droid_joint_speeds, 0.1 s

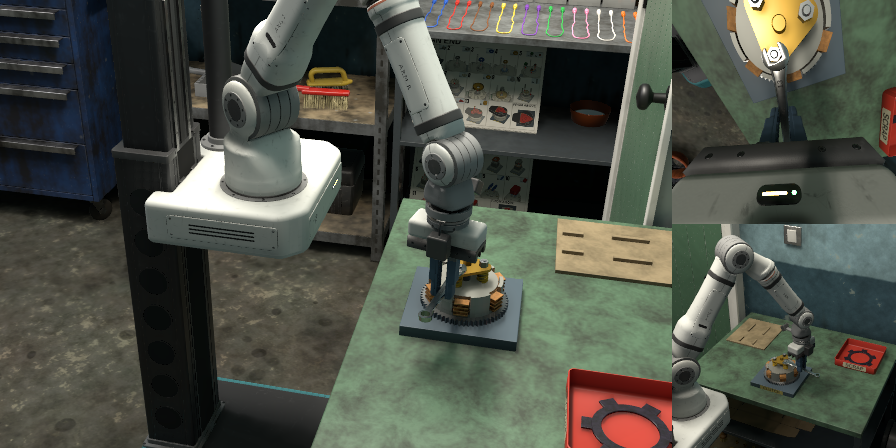R joints 35 28 118 0 34 68, 438 -262 105, 0 0 -100, 97 -23 0, 13. Torso joints 509. Base. Camera 555 -1464 890, -20 85 -49, 97 24 1

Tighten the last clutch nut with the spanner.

[0.07, -0.07, 0.13, 0.09, -0.01, 0.49, 1.00, 0.000, 0.000, 0.000, 0.00]
